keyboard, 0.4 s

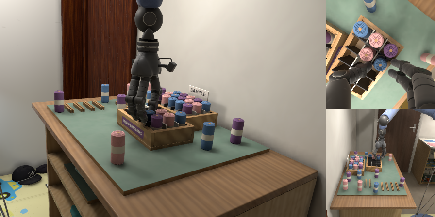R -32 240 783, 3 100 0, -44 1 -90, 46, tips 0 -34 177, 15 36 178, -15 32 178. Base. Camera 339, 2 28 96, 100 -8 0

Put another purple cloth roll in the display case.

> r6 x2 index 0 -1 0
